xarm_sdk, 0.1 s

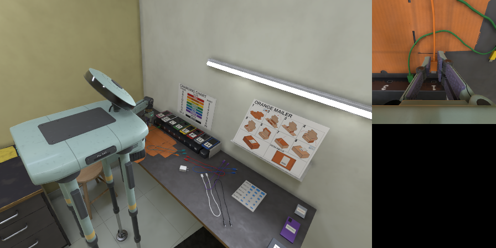R 672 469 803, 0 -1 -100, 0 100 -1, 15. Base. Camera -204 -777 1808, 63 56 -55, 70 -71 8
arm.set_servo_cartesian([672.1, 468.7, 803.3, -179.5, -0.2, 179.9])
arm.set_gripper_position(105)
base.move(0.0, 0.0, 0.0)

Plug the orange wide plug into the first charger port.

arm.set_servo_cartesian([686.4, 468.5, 794.3, -179.8, 0.0, 179.9])
arm.set_gripper_position(0)
base.move(0.1, 0.0, 0.0)
